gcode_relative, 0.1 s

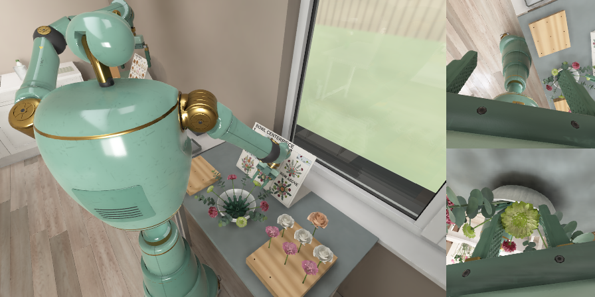R 227 -473 949, -25 58 -78, -53 -75 -39, 48. L 486 68 1493, 0 0 -100, 0 -100 0, 110. Base. Camera -597 -294 1816, 79 -1 -61, -4 -100 -3

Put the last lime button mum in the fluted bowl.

T1 G91 G1 X0.0 Y-0.1 Z0.0 A0.3 B-0.2 C0.1 S62.2
